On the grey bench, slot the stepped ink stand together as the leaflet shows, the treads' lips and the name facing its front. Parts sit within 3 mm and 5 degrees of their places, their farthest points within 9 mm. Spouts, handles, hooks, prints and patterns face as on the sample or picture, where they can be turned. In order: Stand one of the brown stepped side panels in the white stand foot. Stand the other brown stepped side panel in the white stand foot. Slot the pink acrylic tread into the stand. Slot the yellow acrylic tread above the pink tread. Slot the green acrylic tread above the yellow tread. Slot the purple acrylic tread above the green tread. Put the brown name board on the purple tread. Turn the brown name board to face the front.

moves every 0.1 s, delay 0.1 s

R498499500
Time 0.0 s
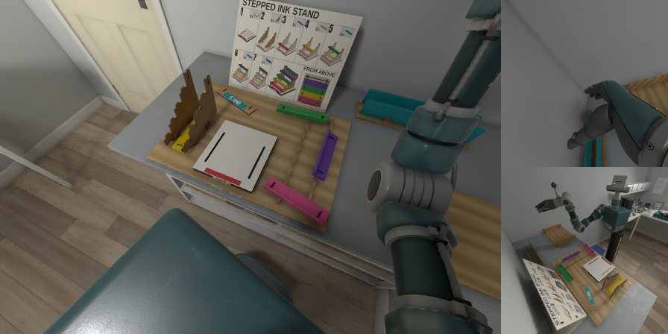C559 R618526347548540578584506445096t515488623i521606624m504606625r487607622l472604602e566578283 E537559

hold
Ri501500500r500489501l500498501
Ri502500500m501500500r500458494l502476507
Ri502500500m502500500r502437467l506446496
Rm502500500r503450448l507439468
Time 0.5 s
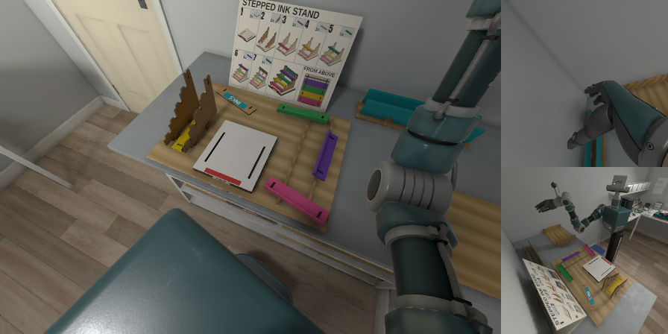C559 R618525347548540578584506445096t515488623i523605624m505606625r487576620l473588608e566578283 E537559

Rl505462455
Rl501489465
Rl500500486
Rr500501495l501500495
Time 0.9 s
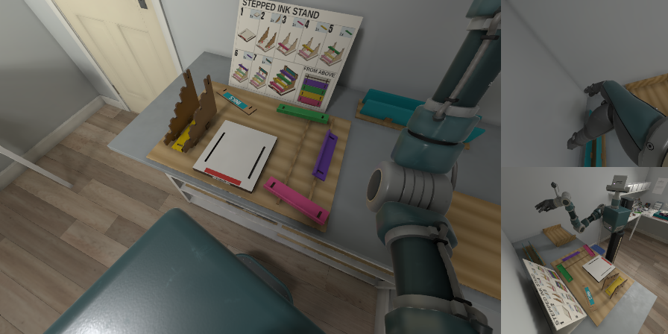C559 R618525347548540578584506445096t515488623i523606624m506606625r490539571l478538564e566578283 E537559

Rl501501497 B498503499
Rr500500498l501500499 B493509497
Rr500500499l500501499 B485519495
B477530492
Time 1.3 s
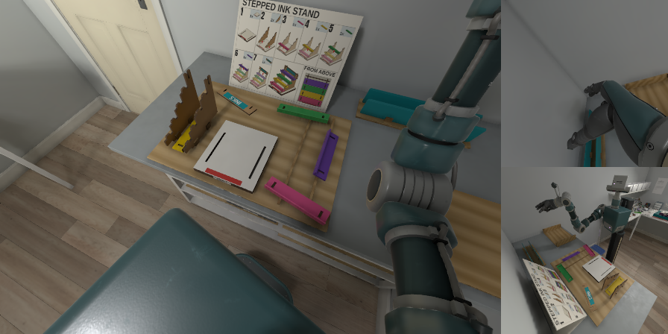C559 R617526347548540578583506445096t515488623i523606624m506606625r490540567l479538561e565578284 E537559

R495498499 B470539490
B465546488
B461551487
B459554485
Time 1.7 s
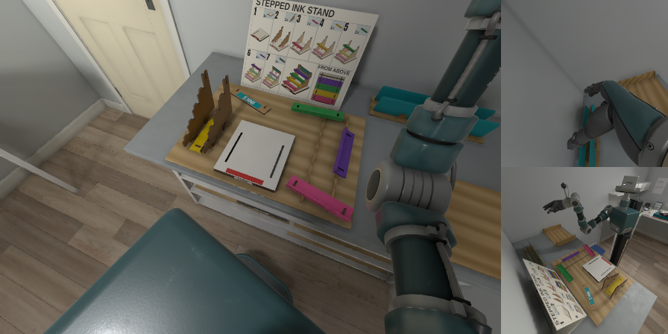C559 R617525347548540578584506445096t515488623i523606624m506606625r490540566l479539560e568578284 E537559

B458556485
B459555485
B460553486
B464548487
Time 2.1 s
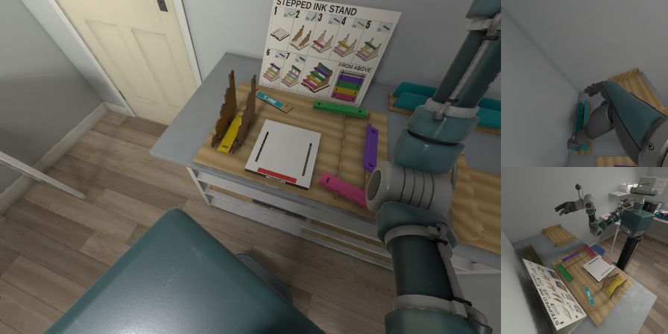C559 R618525347548540578584506445096t515488623i523606624m506606625r490540566l479539560e569578284 E537559

B468542489
B474534491
B480526493
B488516495
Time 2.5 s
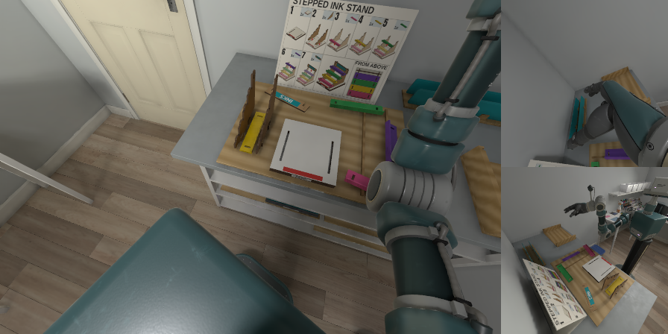C559 R618525347548540578584506445096t515488623i523606624m506606625r490540566l479539560e568578284 E537559

hold
hold
hold
hold
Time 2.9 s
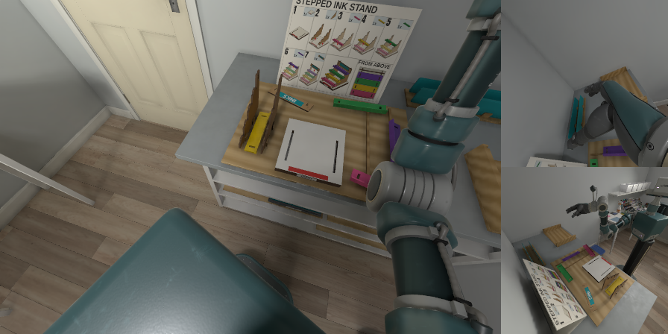C559 R618526347548540578583506445096t515488623i523606624m506606625r490540566l479539560e566578283 E537559

hold
hold
hold
hold
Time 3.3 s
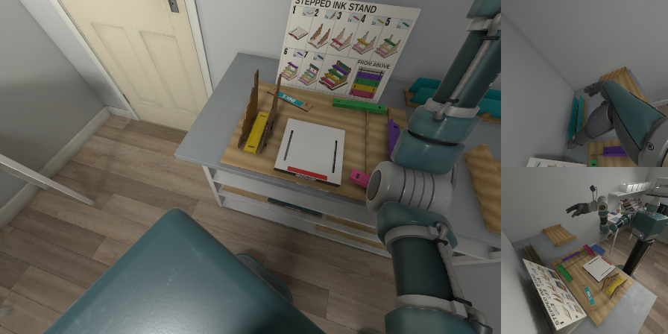C559 R618525347548540578584506445096t515488623i523606624m506606625r490540566l479539560e566578283 E537559

hold
E491497
E468489
E435478
E400467
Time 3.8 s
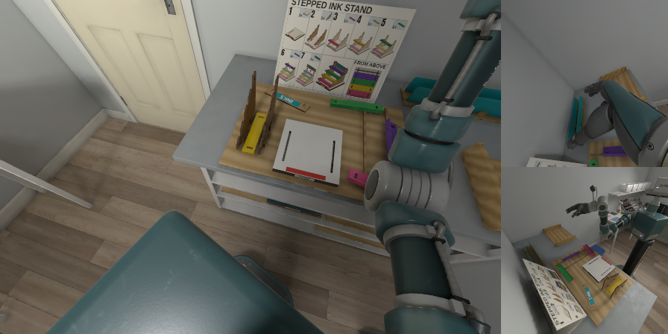C559 R616526348547540579584506446096t515488623i523606624m506606625r490540566l479539560e565578284 E537559

E372458
E356453
E355452
E368456
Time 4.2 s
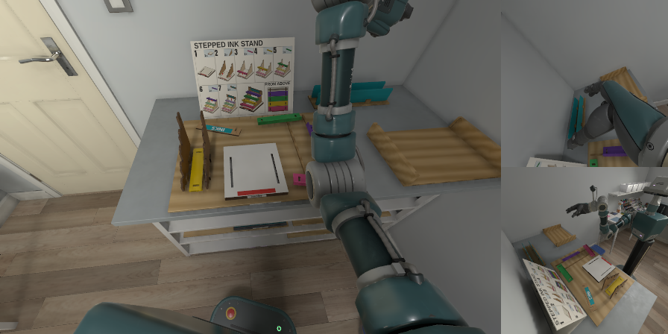C550 R551528387506540592599506491096t515488623i523606624m506606625r490540566l479539560e535581306 E510550

E395465
E432477
hold
hold
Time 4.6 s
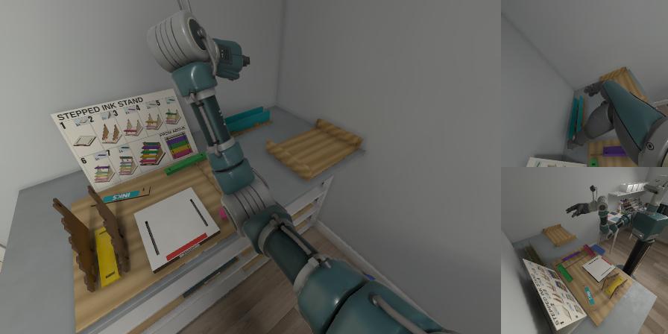C541 R473532391463540584592506538096t515488623i523606624m506606625r490540566l479539560e496584312 E482541

hold
hold
hold
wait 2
R498498498500499499500
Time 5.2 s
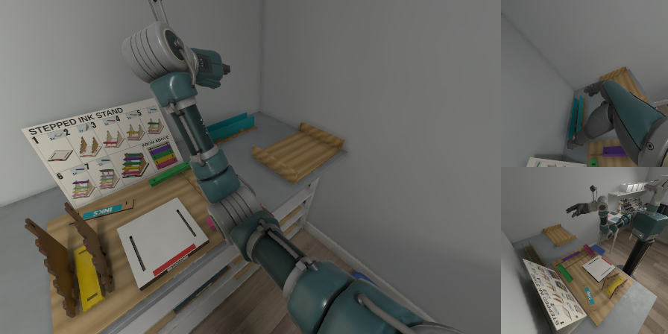C540 R465532389459540582590506542096t515488623i523606624m506606625r490540566l479539560e492584312 E479540

R494496496501497497500
R488492494503492493500
R480488490505488488500e505499504
R473485487506483483500e508497506
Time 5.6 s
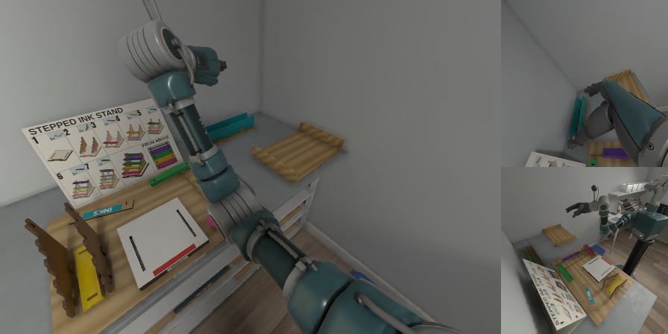C540 R461530388456541580587499549096t515488623i523606624m506606625r490540566l479539560e492584312 E479540

R466483482508479478500e509496507
R460484476510476474500e509496507
R454486470513474470500e510496508
R450489463516471465500e512495509
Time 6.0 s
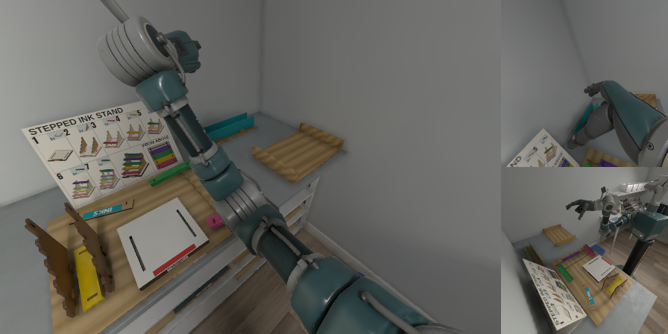C540 R449525382448546572569472567096t515488623i523606624m506606625r490540566l479539560e495582314 E479540

R448495457519470461500e514495509
R447503451521469459500e515495509
R447512446523468457500e515495509
R450522443525467456500e516493510
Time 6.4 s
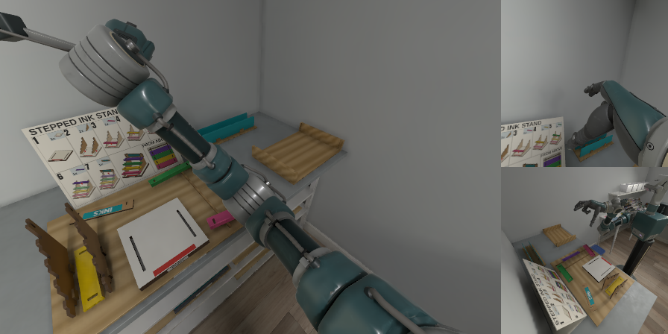C540 R426523363449558563504428569096t515488623i523606624m506606625r490540566l479539560e500580318 E479540

R455531441527467456500
R462539441528467458500
R470546442528467460500
R477551444526467463500
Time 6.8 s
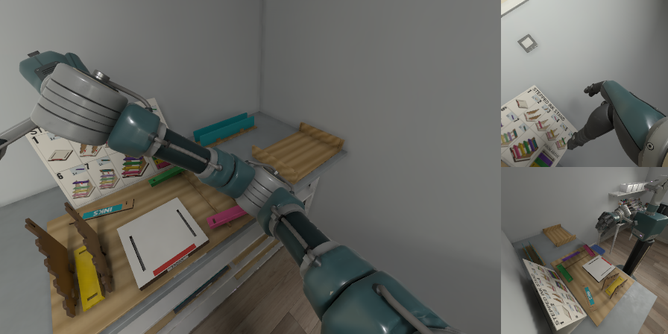C540 R409536340457562566435428526096t515488623i523606624m506606625r490540566l479539560e506577322 E479540

R485553447524468467500
R491554452522469471500
R497552457520471474500
R501548462516474478500
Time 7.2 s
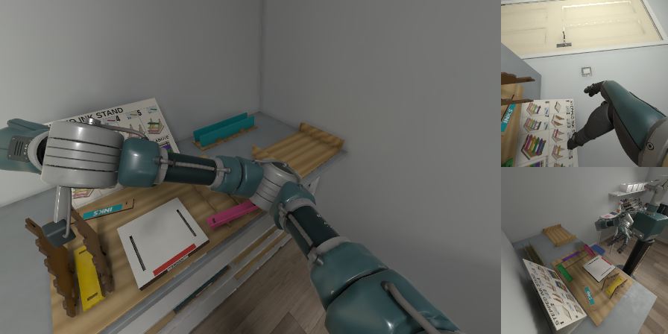C540 R403558319455558568411464472096t515488623i523606624m506606625r490540566l479539560e512575325 E479540

R504542466513477482500
R506536472510480486500
R507529478508484489500
R506521485505488492500
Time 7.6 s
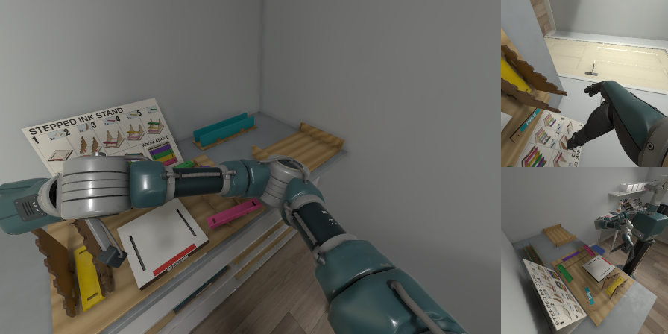C540 R405574307448557564419493441096t515488623i523606624m506606625r490540566l479539560e517573326 E479540

R503513489503493495500
R501505494501497498500
R500501497500499499500
hold
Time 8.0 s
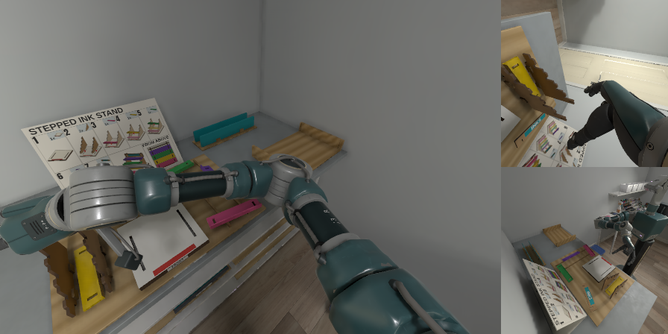C540 R406578303446557562425500434096t515488623i523606624m506606625r490540566l479539560e519573327 E479540

hold
R498512501t500504501i500493501m500496500
R496525502t500509501i500487501m500491500
R495541504t500511501i501486501m500488500
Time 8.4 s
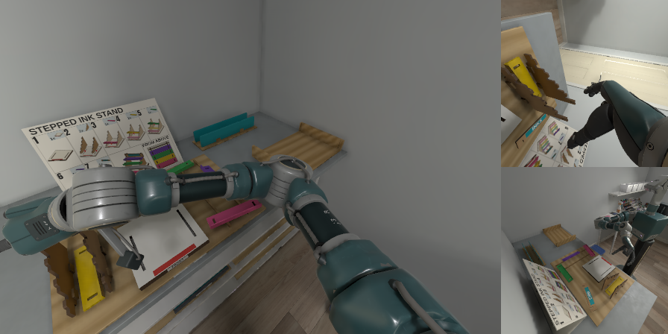C540 R406581304446558562425500434096t515490624i523601625m506604625r490540566l479539560e519574327 E479540

R494549505t500513500i501489500m500488500
R494553505t500512500i500489500m500488500
R494549504t500511500i500496500m500489500
R496538503i500496500m500495500
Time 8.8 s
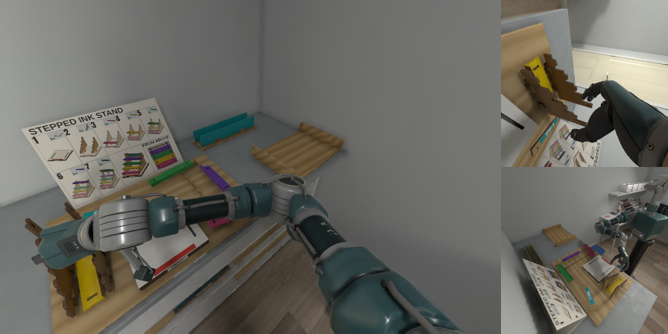C540 R404598306446558562425500434069t515504624i524586626m506590625r490540566l479539560e521585324 E479540

R497527502t500501500i500500499m501500500
R498513500t500507500i500495500m500497500r500500499l500500499
Rt500501500i500499500m500497500
Rt500507499i500496500m500496499
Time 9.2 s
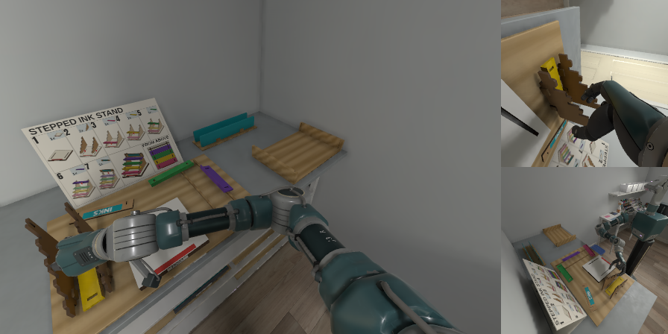C540 R403610307446557562425500434055t515513624i524582625m506584625r490540566l479539559e523592321 E479540

Rt500498500i500501500m500499500
R500500499r500500501l500500501
R495504501499500500500t500504500i500495500m500496500
R486511505499500501500t500505500i500495500m500495500
R479516509499500501500i500495500m500495500
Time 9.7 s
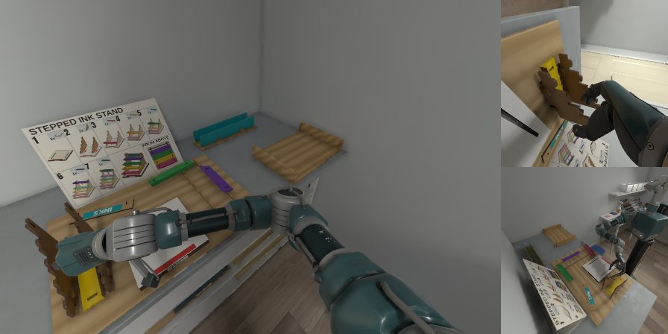C540 R402611308446558561425500434052t515513624i524581625m506581625r490540566l479539560e522592321 E479540

R477518512499500501500t500504500i500495500m500495500
R480516512499500501500i500495500m500495500
R485514511t500504500i500495500m500495500
R491509507t500504500i500495500m500495500
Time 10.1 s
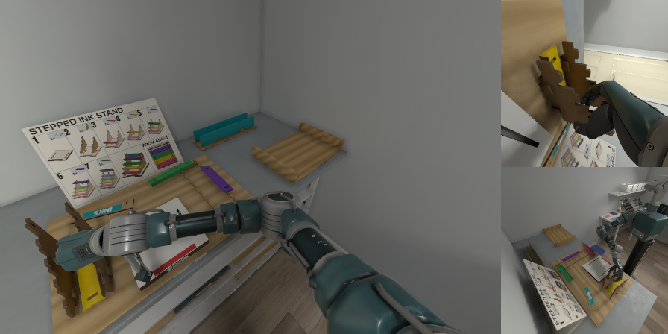C540 R393618313445558560425498434038t515520624i524572625m506573625r490540566l479539560e517594319 E479540

R496504503t500504500i500495500m500495500
Rt500504500i500495500m500495500
Rt499504500i500495500m500495500
Rt499504500i500495500m500495500
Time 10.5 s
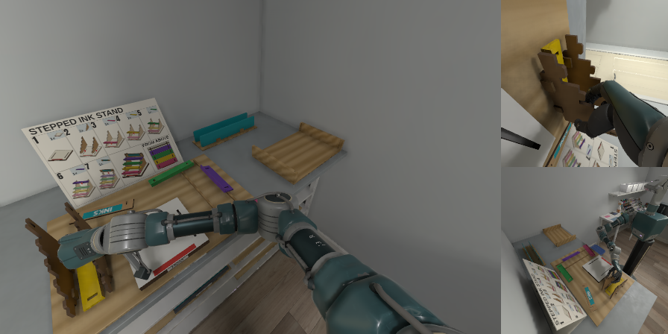C540 R391620314445558560425497434027t516524624i524566625m506567625r490540566l479539560e516594319 E479540

Rt500504500i500495500m500495500
Rt500504500i500495500m500495500
Rt500505500i500495500m500495500
Rt500505500i500495500m500495500
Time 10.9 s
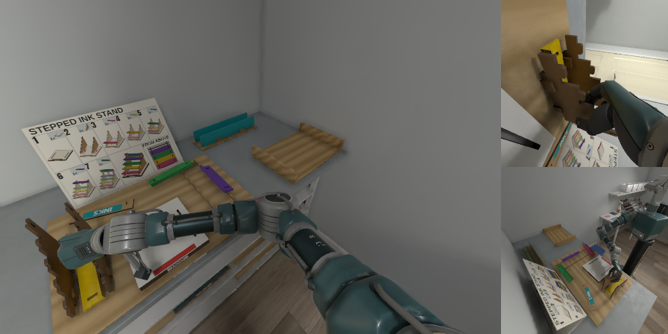C540 R391620314445558560425497434016t515529624i524560626m506561625r490540566l479539560e516594319 E479540

Rt500505500i500494500m500495500
Rt500505500i500494500m500495500
Rt500505500i500494500m500495500
Rt500503500i500498500m500495500
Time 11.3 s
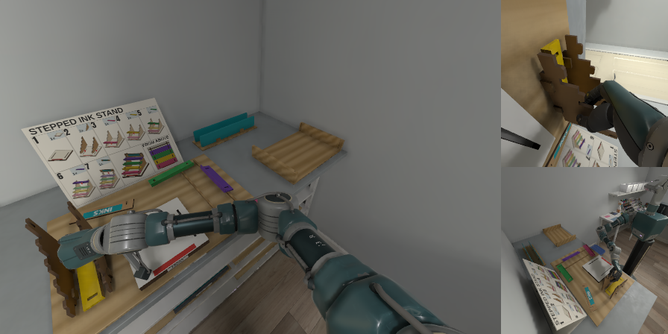C540 R391620314445558560425497434004t515535625i524554626m506554625r490540566l479539560e516594319 E479540

Rt501512496i498493497m500495497r500500498l500500499
Rt503525489i496487493m499490493r500500497l501500497
Rt505535482i495484491m498487491
Rr500500497l501501497
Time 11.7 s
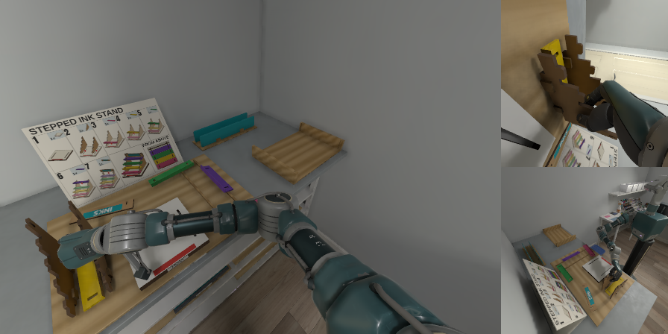C540 R392620314445558560425497434001t515536624i524552626m507552624r490540565l479539559e516594319 E479540

Rt504534483i493481491m497485492r500500497l501500497
Ri491482492r500500497l500500498
R501494499r500500497l500500498
R500483500
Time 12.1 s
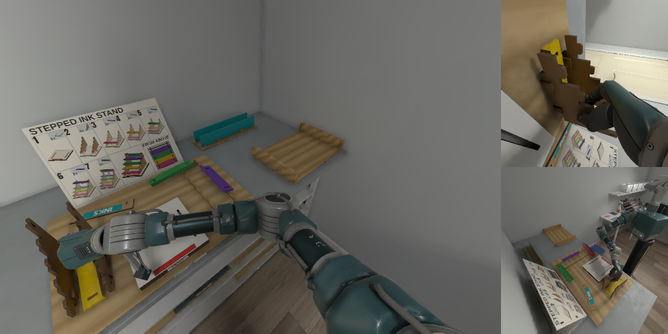C540 R392620314445558560425497434000t515537624i524552626m507552625r490540561l479539555e516594319 E479540

R503471502i495480490r500501497l500501498e501481509
R509466505500501501500e508477512
R521472512499501502500e522481513
R535485520498500502500i494482491r499501498l500501498e538488512
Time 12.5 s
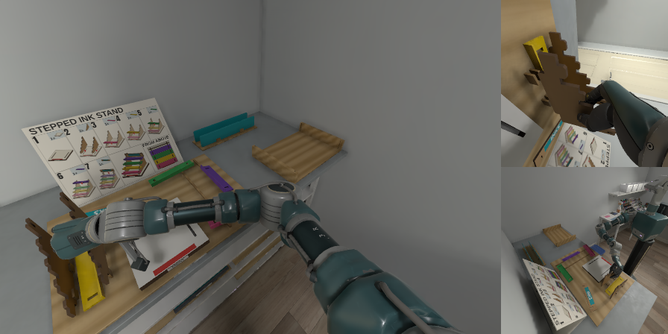C540 R394609316445557561424496435000t515537624i525551626m507553625r491541558l479540553e517588322 E479540

R544496527498500502500
R547499529497500503500t507533483i494483492m498483490
R546499528497500503500r500502499l500501499
R546500528497500503500
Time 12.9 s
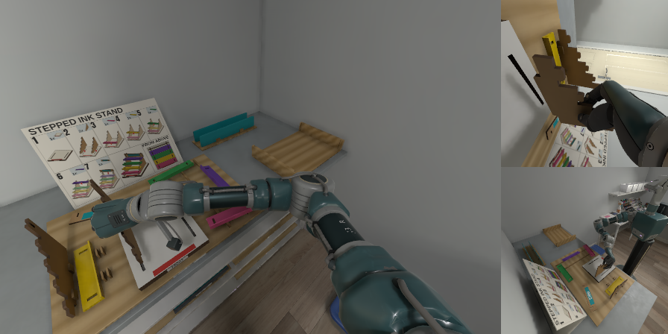C540 R411607327443558558425491435000t514538624i524551626m506553626r490542556l478541551e535585325 E479540

R545500528498500503500
R545500528497500503500i496481491
R544499527497500503500
R543499526497500503500
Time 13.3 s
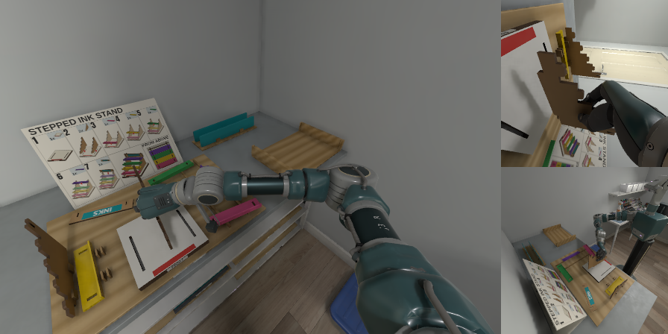C540 R430607339440557556425485435000t514538624i523552626m506553626r490543556l478542550e555578325 E479540

R534504520e531493491
R520511512499500501500
R507514503
R501508500
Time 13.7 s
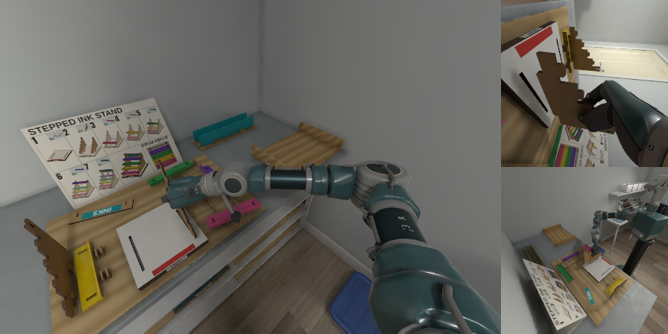C540 R441609346439557555425482436000t514538624i524552626m506553626r490543556l478542550e568574322 E479540

hold
hold
Rt508532484m498482489
hold
hold
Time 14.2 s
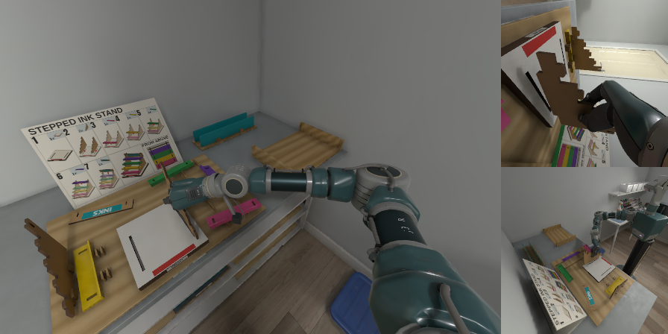C540 R442611347439557555425482436000t514538624i524552626m506553626r490543556l478542550e568575322 E479540

R499499497
R499498497
R499498497
hold
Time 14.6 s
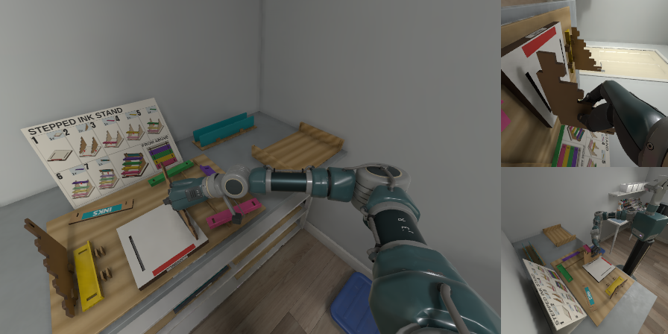C540 R442611346439557555425482436000t515538624i524552626m507553625r490543556l478542550e568575322 E479540

hold
Rl501498503
hold
Rl502498502
Rl502498502
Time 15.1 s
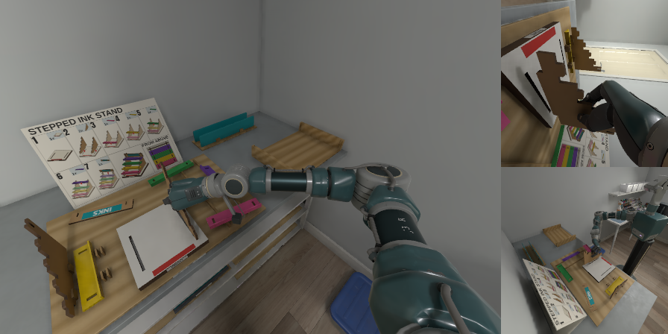C540 R442610346439557555425482436000t515538624i524552626m507553625r490543556l478540552e569575322 E479540

hold
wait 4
R499501498499499502500
R500502499498497505500
R501503500497496507500e504527490
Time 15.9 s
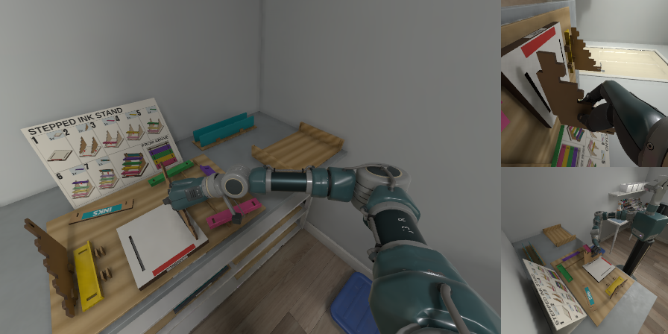C540 R442611346438556555426481435000t515538624i524552626m507553625r490543556l480538554e569576321 E479540

R502502501497496508500
R501502501498497507500
R500502500499498505500
hold
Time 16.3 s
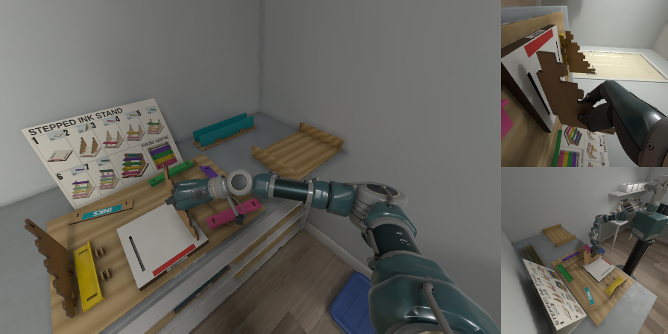C540 R442612347431553550431472433000t515538624i524552626m507553625r490543556l480538554e570587317 E479540

R499499499500499501500
hold
hold
hold
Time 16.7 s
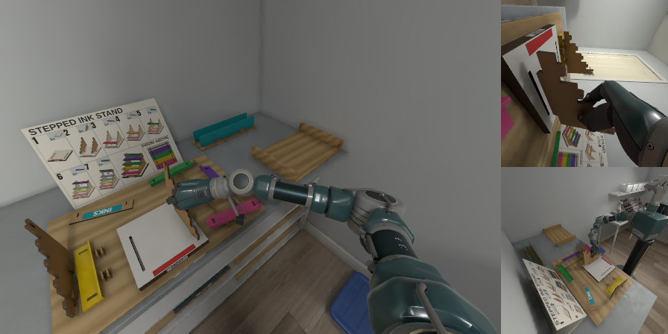C540 R442612347429551548433470432000t515538624i524552626m507553625r490543556l480538554e570590316 E479540

R500504499
R500507500
R500507500
R500503500
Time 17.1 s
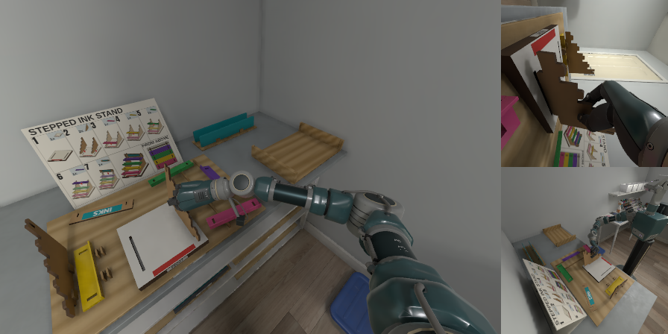C540 R442614348429551548433470432000t515538624i524552626m507553625r490543556l480538554e569592315 E479540

R501502500
hold
R500500499501500498500
R498500498502500497500
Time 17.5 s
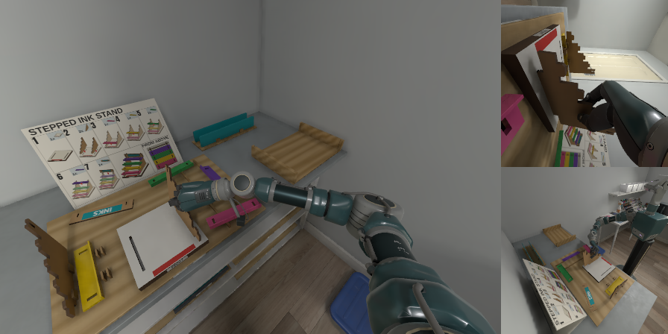C540 R443615348429551548433470432000t515538624i524552626m507553625r490543556l480538554e569593315 E479540

R497500497503501496500
R497500496503500496500
R497500495503500496500e499485507
R496501495503500496500
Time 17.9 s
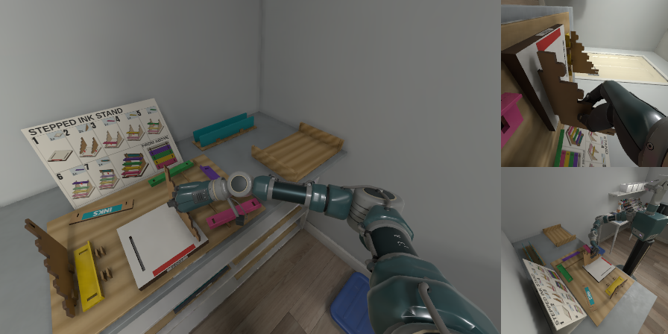C540 R442615348431553550431476432000t514538624i524552626m507553625r490543556l480538554e569589317 E479540

R496501496503500495500
R497501496503500496500
R498501496502500497500
hold
